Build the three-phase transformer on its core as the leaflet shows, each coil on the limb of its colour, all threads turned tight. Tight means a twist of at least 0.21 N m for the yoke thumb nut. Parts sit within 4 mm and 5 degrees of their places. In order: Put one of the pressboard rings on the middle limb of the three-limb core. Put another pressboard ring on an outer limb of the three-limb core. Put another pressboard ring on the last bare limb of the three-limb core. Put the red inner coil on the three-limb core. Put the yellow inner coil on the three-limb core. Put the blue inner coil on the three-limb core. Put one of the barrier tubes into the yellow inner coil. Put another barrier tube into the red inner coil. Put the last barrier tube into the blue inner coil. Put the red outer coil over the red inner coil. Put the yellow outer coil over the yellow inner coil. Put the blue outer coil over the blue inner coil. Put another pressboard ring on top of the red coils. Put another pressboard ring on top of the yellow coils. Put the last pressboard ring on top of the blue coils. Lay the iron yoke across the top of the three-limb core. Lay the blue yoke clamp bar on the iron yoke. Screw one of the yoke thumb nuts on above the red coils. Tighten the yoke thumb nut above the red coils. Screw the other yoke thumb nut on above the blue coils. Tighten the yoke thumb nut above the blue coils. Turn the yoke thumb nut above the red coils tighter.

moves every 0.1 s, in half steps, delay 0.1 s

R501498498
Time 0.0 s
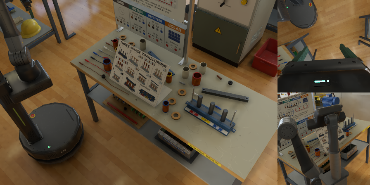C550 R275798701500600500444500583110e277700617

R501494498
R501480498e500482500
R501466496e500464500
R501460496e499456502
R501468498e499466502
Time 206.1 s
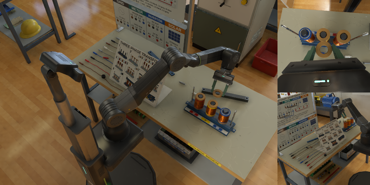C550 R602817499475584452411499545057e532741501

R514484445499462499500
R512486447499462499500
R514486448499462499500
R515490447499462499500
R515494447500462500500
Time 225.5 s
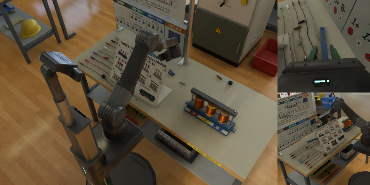C550 R523841614462569562586500551042e500732530

hold
R499512499499498499500
R499526501
R499534501
R499534499500498500500
R499534499
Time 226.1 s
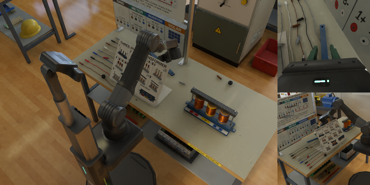C550 R523847614462569561585500553042e502737533

R500532500499498499500
R499530499
R497524500
R499514499
hold
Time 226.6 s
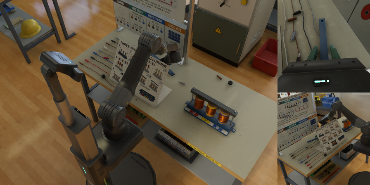C550 R523856615462570560584500554042e503742535

hold
R499498499500500500460
R499498499500500500460
R499498499500500500460
hold
R499498499500500500464
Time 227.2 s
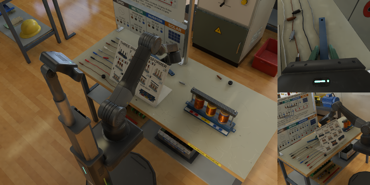C550 R523856615462570560584500554027e503742535

hold
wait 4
R500472497
R500444494
R506418483
R512404469501498499500
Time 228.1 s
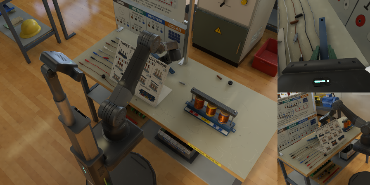C550 R523846613462570560584500553027e501735532

R519402454
R525410440501496501500
R528420428500494503500
R533428421500494500500
R536436416500494500500
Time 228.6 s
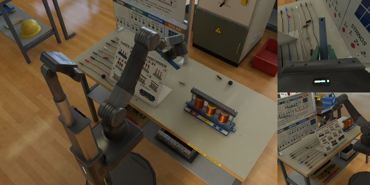C550 R530823597460570559582500557027e500719516

R537440412500494500500
R537444409
R537446409500494500500
R537448409500494500500
R539450410500494500500
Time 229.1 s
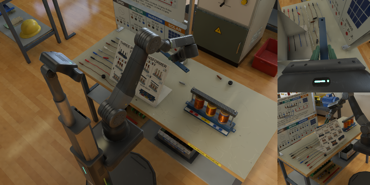C550 R541808573457570557580500560027e501710501

R537448409500494500500
R539448407500494500500
R537448409500494500500
R537448409500494500500
R537446409500494500500
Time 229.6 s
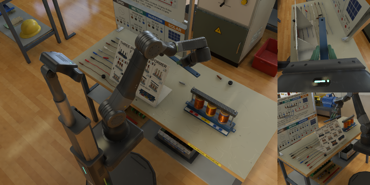C550 R551794549454570555577499564027e501706488

R537446409499494501500
R537448409499494501500
R539448410500494500500
R539448410499494499500
R537450409496494496500
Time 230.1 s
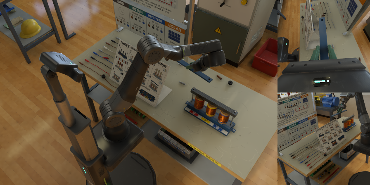C550 R562780524451570552573500568027e504704477

R539450407489494488500
R540452406482494481500
R540454406479494478500
R542456405479494478500
R543462403482494481500
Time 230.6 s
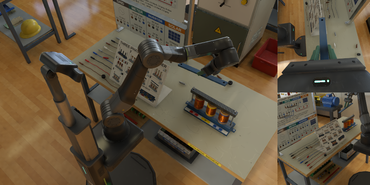C550 R573768498461584538569500572027e503703471

R542476402486496486500
R539510407492496491500
R531544423497496497500
R518578455506496506500
R503598486511498512500
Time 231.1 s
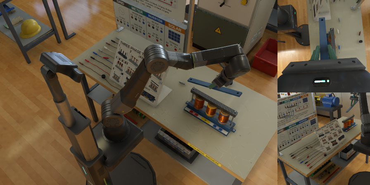C550 R582774477464587533566499575027e511707465

R494604500515500519500
R493602504518500522500
R494590503519500523500
R493576504521500522500
R493558501514500514500
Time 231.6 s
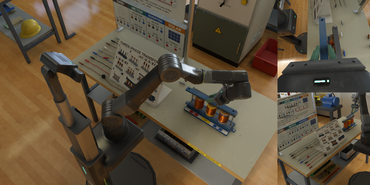C550 R581801478448572546566500575027e526720462

R494542500506500506500
R496520501
R497506500
hold
hold
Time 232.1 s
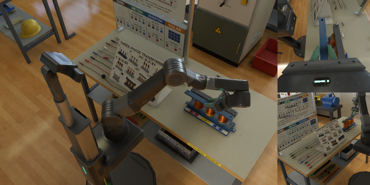C550 R581807478446570548566500575027e529723462

R497496500
hold
R496496501
R496496501
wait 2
R510496516
R522498532
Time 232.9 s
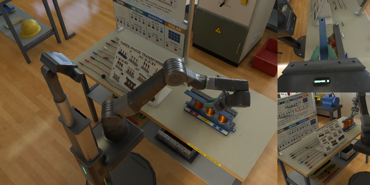C550 R581807479446570548566500575027e530724462

R530500540
R532498542
R530498540
R528500535
R518504524
